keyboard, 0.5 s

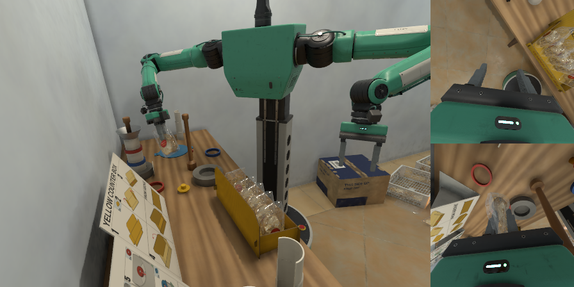R -272 392 1017, 19 95 -24, 44 14 89, 18. L 387 364 603, -15 95 -26, -87 0 50, 69. Base. Camera 621, -3 40 92, 100 8 0

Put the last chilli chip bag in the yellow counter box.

R> d72 r44 s91 i1 q7 l10 x2
